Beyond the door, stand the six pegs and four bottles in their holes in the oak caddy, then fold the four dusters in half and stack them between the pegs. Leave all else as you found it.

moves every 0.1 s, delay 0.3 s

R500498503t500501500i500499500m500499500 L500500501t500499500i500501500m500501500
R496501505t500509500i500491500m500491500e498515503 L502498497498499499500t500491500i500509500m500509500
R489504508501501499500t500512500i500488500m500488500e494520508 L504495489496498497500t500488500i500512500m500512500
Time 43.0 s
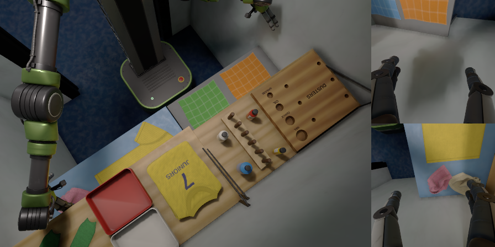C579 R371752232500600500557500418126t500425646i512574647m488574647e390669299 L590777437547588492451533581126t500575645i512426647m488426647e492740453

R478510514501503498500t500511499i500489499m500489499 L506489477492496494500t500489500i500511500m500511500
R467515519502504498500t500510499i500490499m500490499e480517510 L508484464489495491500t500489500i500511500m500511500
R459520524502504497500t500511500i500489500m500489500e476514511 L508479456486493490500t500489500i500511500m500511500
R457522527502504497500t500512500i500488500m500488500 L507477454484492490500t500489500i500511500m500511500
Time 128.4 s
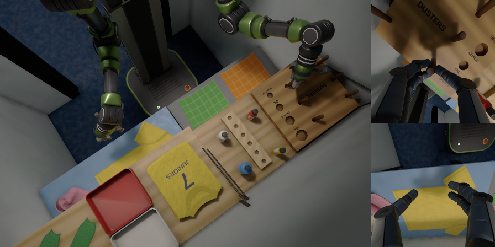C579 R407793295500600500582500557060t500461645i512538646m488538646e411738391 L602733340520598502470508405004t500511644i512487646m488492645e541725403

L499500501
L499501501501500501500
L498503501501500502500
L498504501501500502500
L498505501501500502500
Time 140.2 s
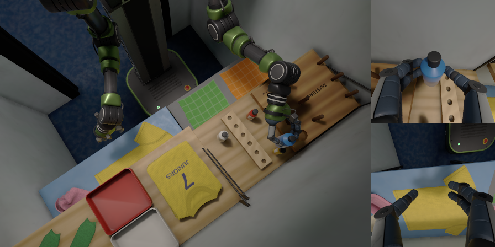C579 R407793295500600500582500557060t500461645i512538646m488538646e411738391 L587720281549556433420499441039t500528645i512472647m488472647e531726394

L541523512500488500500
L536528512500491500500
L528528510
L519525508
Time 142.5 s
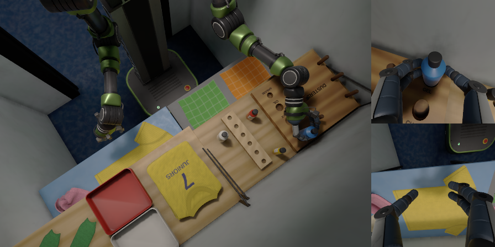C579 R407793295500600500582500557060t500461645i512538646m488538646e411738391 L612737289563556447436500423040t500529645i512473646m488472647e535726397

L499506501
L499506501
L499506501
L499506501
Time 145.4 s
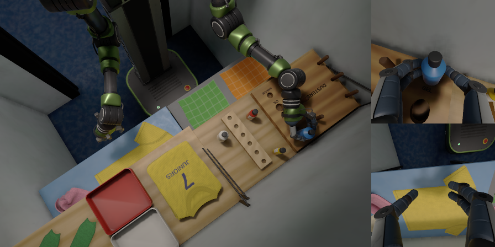C579 R407793295500600500582500557060t500461645i512538646m488538646e411738391 L612743289563556447436500423039t500529645i512473646m488472646e535726398

Lt500496499i500503499m500503499
Lt500501500i500499500m500499500
Lt500502500i500498500m500498500
Lt500503500i500497500m500497500
Lt500504500i500496500m500496500
Lt500507500i500493500m500493500
Lt500505500
hold
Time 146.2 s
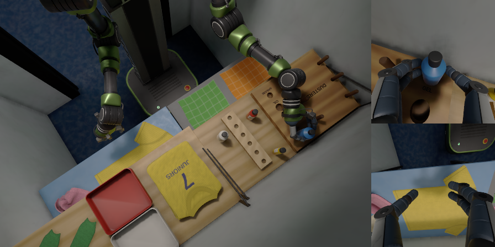C579 R407793295500600500582500557060t500461645i512538646m488538646e411738391 L612743289563556447436500423046t500532645i512470646m488469646e534726398

hold
hold
hold
L499499501
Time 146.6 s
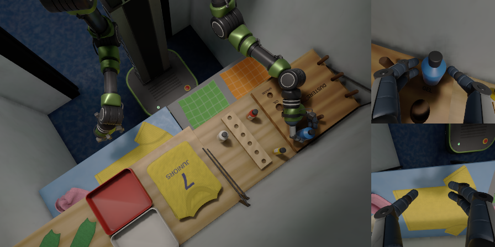C579 R407793295500600500582500557060t500461645i512538646m488538646e411738391 L612743289563556447436500423057t500538645i512464646m488463646e534726398

L494494505
L488487510
L479478517500501500500
L470473521499503500500
L462473520499506499500
L456476517499509499500
L452479514499512498500
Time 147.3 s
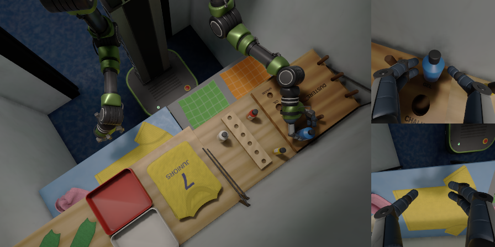C579 R407793295500600500582500557060t500461645i512538646m488538646e411738391 L608738292563556446435500424057t500538645i512464646m488463646e531729402

L449482512498514498500
L448483511498515498500
L448484511498515499500
L448485510498515499500
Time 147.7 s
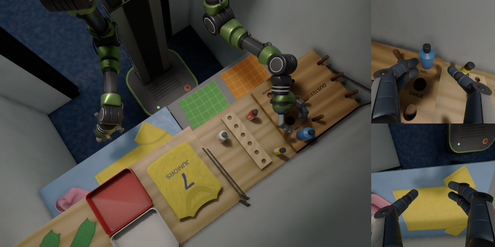C579 R407793295500600500582500557060t500461645i512538646m488538646e411738391 L594731297558555439428500431057t500538645i512464646m488463646e525733408

L448488508498515499500
L447495505498514499500
L447501502499513499500
L447507499499512500500
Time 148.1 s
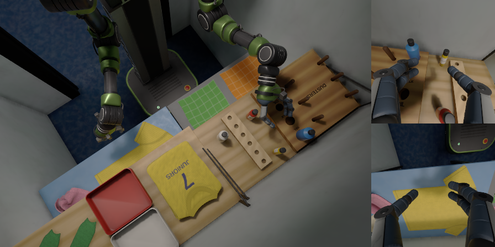C579 R407793295500600500582500557060t500461645i512538646m488538646e411738391 L577726300548552429417500444057t500538645i512464646m488463646e519736413

L447510498499512500500
L447511497498512500500
L446512497499512500500
L447512497499511499500
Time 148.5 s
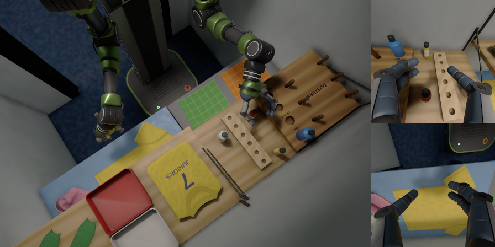C579 R407793295500600500582500557060t500461645i512538646m488538646e411738391 L559726300537551422410500457057t500538645i512464646m488463646e514737418

L448513496499511499500
L454517493498510500500
L463522490499508500500
L478530484499506500500
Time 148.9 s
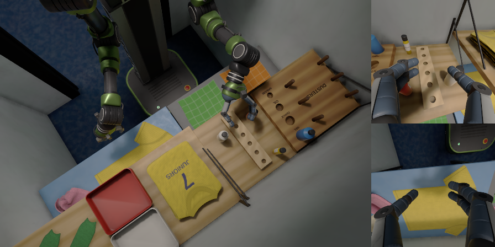C579 R407793295500600500582500557060t500461645i512538646m488538646e411738391 L541730298527549418405500469057t500538645i512464646m488463646e510738422

L491536479
L500534477
L503527480
L502516488
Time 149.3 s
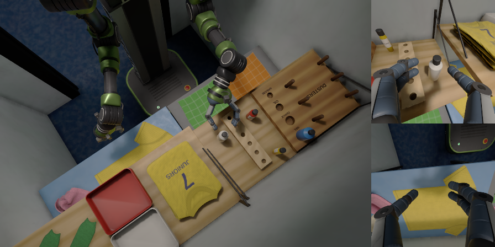C579 R407793295500600500582500557060t500461645i512538646m488538646e411738390 L530738294520548415403500477057t500538645i512464646m488463646e508739422

L501507495
hold
hold
hold
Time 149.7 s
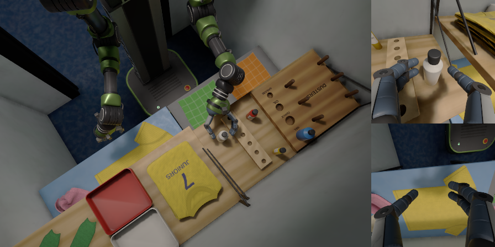C579 R407793295500600500582500557060t500461645i512538646m488538646e411738391 L530747288520548415403500478057t500538645i512464646m488463646e509738419

hold
hold
hold
hold
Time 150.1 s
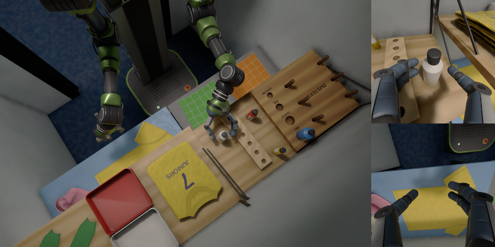C579 R407793295500600500582500557060t500461645i512538646m488538646e411738391 L530747287520548415403500478057t500538645i512464646m488463646e509738419

L500500502
hold
hold
L500499501
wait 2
L500499501t500495500i500505500m500505500
hold
Lt500495500m500505500
Lt500495500i500504500m500505500
Lt500495500i500504500m500505500
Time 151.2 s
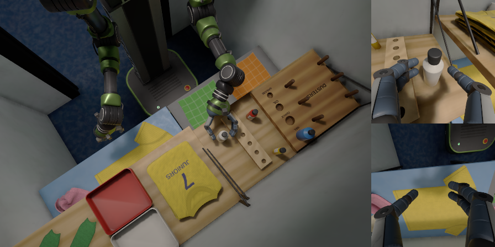C579 R407793295500600500582500557060t500461645i512538646m488538646e411738391 L531747287520548415403500478053t500536645i512466646m488465647e509738419

Lt500495500i500504500m500505500
Lt500495500i500504500m500505500
Lt500495500i500504500m500505500
Lt500495500i500504500m500505500
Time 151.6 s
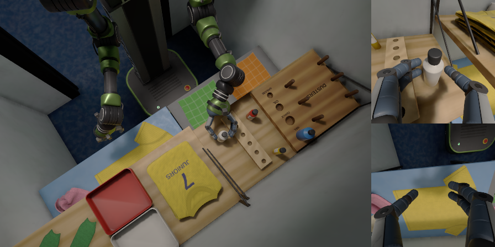C579 R407793295500600500582500557060t500461645i512538646m488538646e411738391 L531747287520548415403500478042t500530645i512470646m488471647e509738419

Lt500501500i500504500m500499500
Lt500499499i500500501m500501499
Lt500493498i500504499m500506498
Lt500486496i500508498m500510498
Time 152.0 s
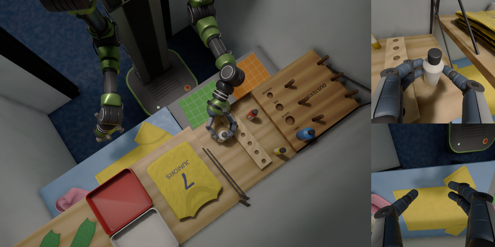C579 R407793295500600500582500557060t500461645i512538646m488538646e411738391 L531747287520548415403500478035t500526646i512474646m488474647e509738419

Lt500484495i500511497m500513497
Li500511497
Li500512497
hold
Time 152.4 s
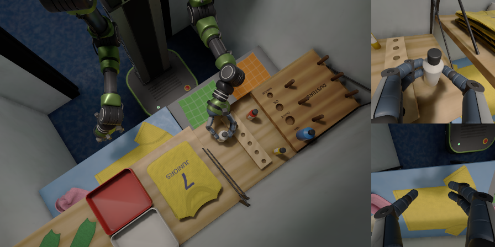C579 R407793295500600500582500557060t500461645i512538646m488538646e411738391 L531747287520548415403500478032t500524645i512475647m488475646e509738419

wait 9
L501491501
L502481501
L506468502500498500500
L510459503500496500500
L516454503500494500500
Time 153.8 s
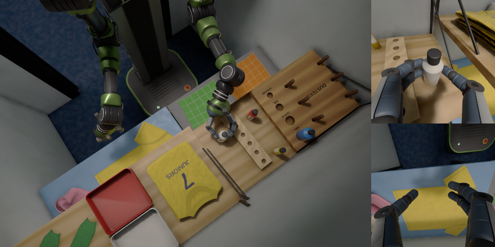C579 R407793295500600500582500557060t500461645i512538646m488538646e411738391 L531746287520548415403500478032t500524645i512475647m488475646e510738418

L522454504500493500500
L529460505500491500500
L535469507500490500500
L540479508499488500500
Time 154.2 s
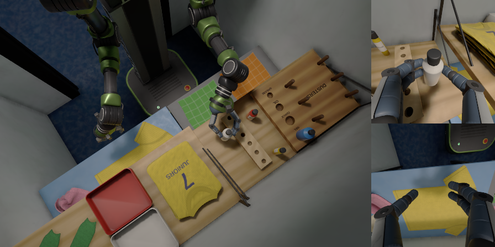C579 R407793295500600500582500557060t500461645i512538646m488538646e411738391 L534733288523548416404500474032t500524645i512475647m488475646e511737415

L546488510500487500500
L548492511500487500500
L550494512500486500500
L550495512500486500500
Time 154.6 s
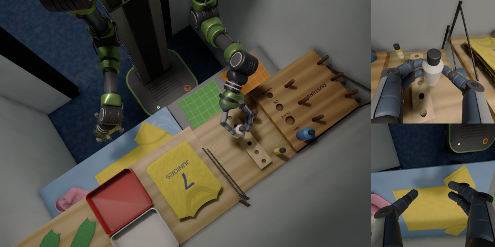C579 R407793295500600500582500557060t500461645i512538646m488538646e411738391 L546724290533549419407500463032t500524645i512475647m488475646e514736412

L550497512500486499500
L549501512500486499500
L548505513500486499500
L547509514499485500500
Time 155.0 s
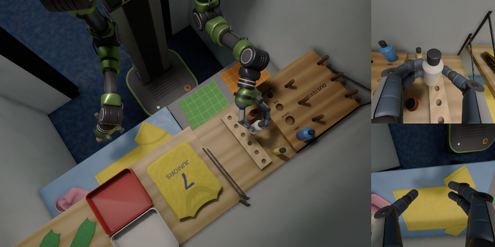C579 R407793295500600500582500557060t500461645i512538646m488538646e411738391 L563722293545549425414500449032t500524645i512475647m488475646e517735411

L547511514499485500500
L547513514500485500500
L546515514500486500500
L542521514500489500500
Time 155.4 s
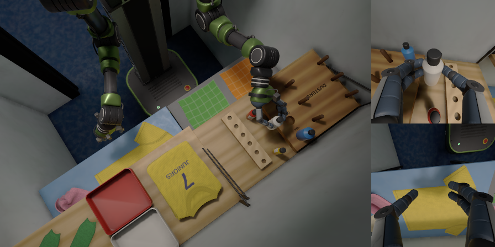C579 R407793295500600500582500557060t500461645i512538646m488538646e411738391 L579724298556548433423500436032t500524645i512475647m488475646e520735412

L537526512500492500500
L529527510
L520524508
L511515505t500487497i500512496
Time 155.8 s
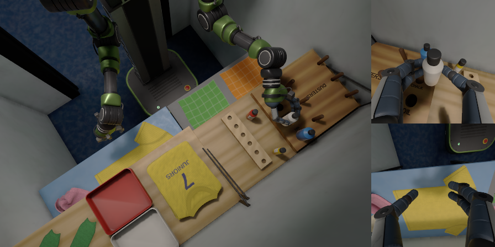C579 R407793295500600500582500557060t500461645i512538646m488538646e411738391 L595730302565549442434500425032t500524645i512475647m488475646e522735412

hold
hold
hold
hold
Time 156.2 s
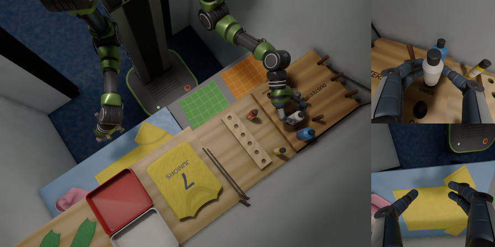C579 R407793295500600500582500557060t500461645i512538646m488538646e411738391 L602737304567549444435500424032t500524645i512475646m488475646e523735413

L500500502
L500502502
L500503502
L500504502
L499504502
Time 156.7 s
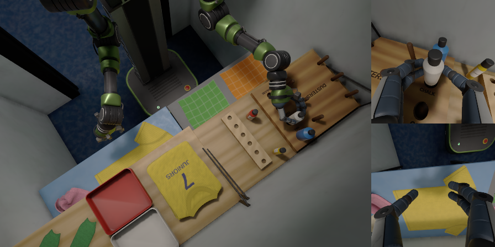C579 R407793295500600500582500557060t500461645i512538646m488538646e411738391 L602738304567549444436500424032t500525645i512476646m488476646e523735413

L499505501
L499506501
L499506501
L499507501
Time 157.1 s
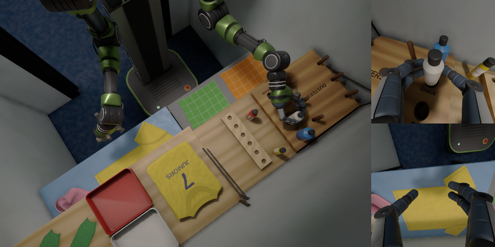C579 R407793295500600500582500557060t500461645i512538646m488538646e411738391 L602739305567549444436500423032t500525645i512476646m488476646e522735413

L500507501t500485495
L500507501
L500506501
L500507502
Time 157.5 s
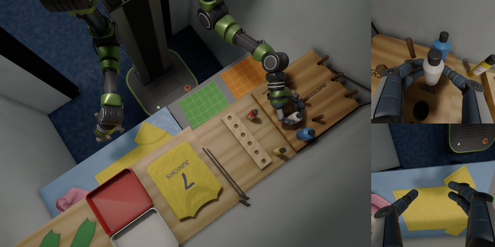C579 R407793295500600500582500557060t500461645i512538646m488538646e411738391 L602742304567549444436500424032t500525646i512476646m488476646e522735414

L500506502
L500507502
L500506501
hold
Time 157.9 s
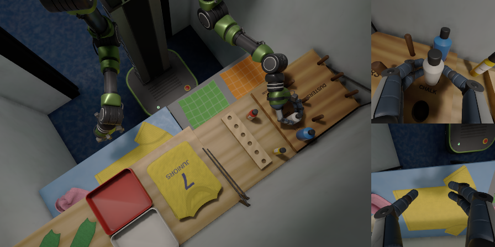C579 R407793295500600500582500557060t500461645i512538646m488538646e411738391 L602744304567549444436500424031t500524645i512476646m488476646e522735414

L500499501
hold
hold
hold
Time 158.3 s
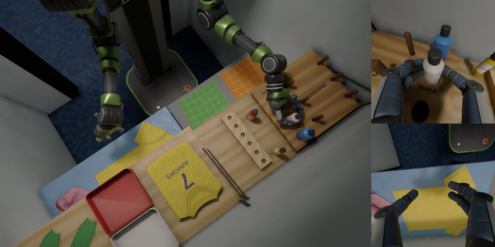C579 R406793295500600500582500557060t500461645i512538646m488538646e411738391 L602745304567548443436500423031t500524645i512476646m488476646e522735414

L499499502
hold
Lt500491497i500507498m500507498
Lt500499500i500501500m500501500
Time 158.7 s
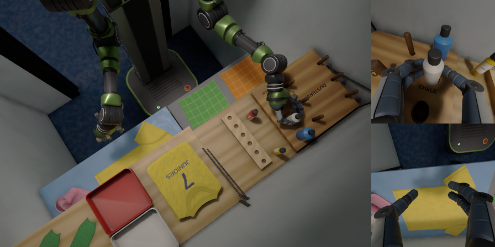C579 R407793295500600500582500557060t500461645i512538646m488538646e411738391 L602745304567549444436500424031t500524645i512476646m488476646e522735414

Lt500501500i500499500m500499500
Lt500502500i500497500m500497500
Lt500503500i500496500m500496500
Lt500506500i500494500m500494500
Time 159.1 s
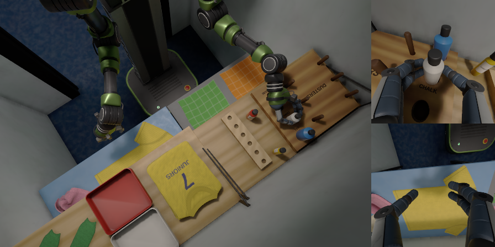C579 R407793295500600500582500557060t500461645i512538646m488538646e411738391 L602745305567549444436500424034t500526646i512475646m488475647e522735414

Lt500508500i500494500m500493500
Lt500506500i500495500
Lt500503500
hold
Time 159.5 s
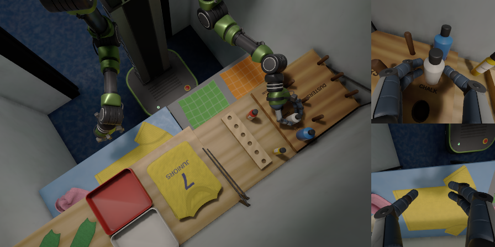C579 R407793295500600500582500557060t500461645i512538646m488538646e411738391 L602745305567549444436500423043t500531646i512470646m488470647e521736414

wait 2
L498497502
L493492506
L486485512
L477478518
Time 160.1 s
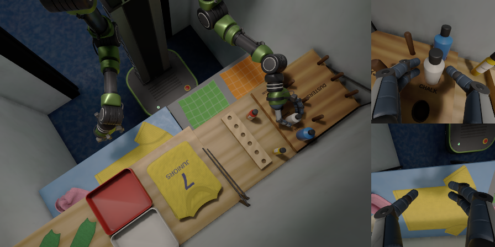C579 R407793295500600500582500557060t500461645i512538646m488538646e411738391 L602745305567549444436500424051t500535646i512467646m488466647e521736414

L468476520499501499500
L460480519499502499500
L454486516499504498500
L450491513498504498500
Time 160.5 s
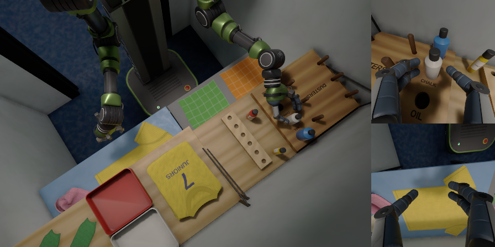C579 R407793295500600500582500557060t500461645i512538646m488538646e411738391 L596739309567548444435500424051t500535646i512467646m488466647e518737418

L448494511498505498500
L447496511498505498500
L447496511498506498500
L447497511498506498500
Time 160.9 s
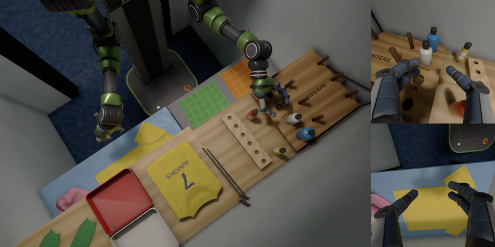C579 R407793295500600500582500557060t500461645i512538646m488538646e411738391 L580735313565546440432500426051t500535646i512467646m488466647e510739427

L452500508498505498500
L461506504498504498500
L476515498499503499500
L493527490
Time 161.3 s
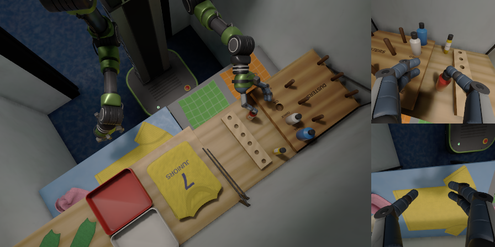C579 R407793295500600500582500557060t500461645i512538646m488538646e411738390 L562735316562543435428500431051t500535646i512467646m488466647e503740437

L506533485
L512531484499501500500
L512522487
L508512493
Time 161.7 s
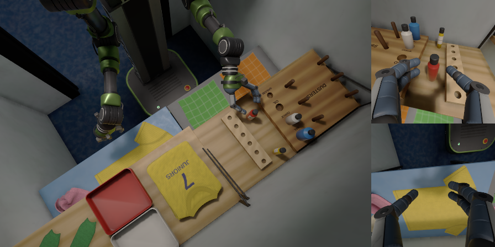C579 R407793295500600500582500557060t500461645i512538646m488538646e411738390 L557742314561542433426501433051t500535646i512467646m488466647e502740439

hold
hold
hold
hold
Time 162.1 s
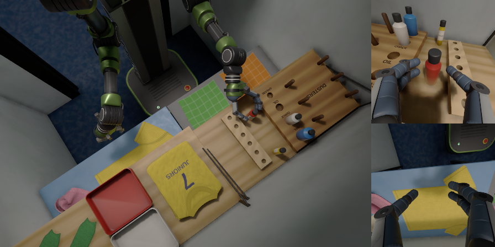C579 R407793295500600500582500557060t500461645i512538646m488538646e411738390 L561748310561542433426500433051t500535646i512467646m488466647e503740436

Lt500497500i500502500m500502500
L500500500t500495500i500504500m500505500
Lt500495500i500504500
Lt500495500i500505500m500505500
Lt500495500i500504500m500505500
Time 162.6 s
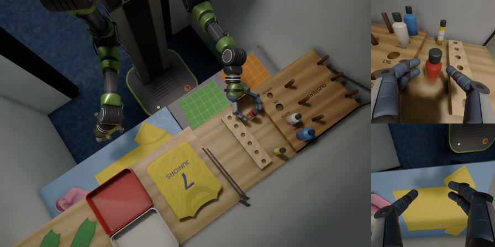C579 R407793295500600500582500557060t500461645i512538646m488538646e411738390 L561748310561542433426500433049t500534646i512467646m488467647e503740436

Lt500495500i500504500m500505500
Lt500495500i500504500m500505500
Lt500495500i500504500m500505500
Lt500495500i500504500m500505500
